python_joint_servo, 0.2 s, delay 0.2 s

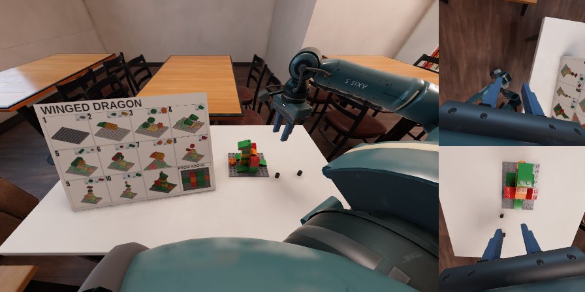R joints 80 90 -70 119 -85 99 133, 340 -411 191, 0 0 -100, 97 -23 0, 37. L joints 5 131 -2 129 -53 68 -96, 307 337 247, 0 0 -100, 82 -58 0, 40. Torso joints 312. Base. Head -30 44. Camera 100 -41 505, 63 -36 -69, -50 -87 0
right.servo_j([1.403, 1.565, -1.226, 2.069, -1.487, 1.722, 2.315])
right.gripper.move(0.037)
left.servo_j([0.090, 2.294, -0.037, 2.251, -0.934, 1.196, -1.681])
left.gripper.move(0.040)
torso.move(0.312)
base.move(0.000, 0.000, 0.000)
head.move(-0.522, 0.760)

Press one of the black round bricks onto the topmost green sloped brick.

right.servo_j([1.402, 1.590, -1.224, 2.075, -1.482, 1.720, 2.288])
head.move(-0.521, 0.760)
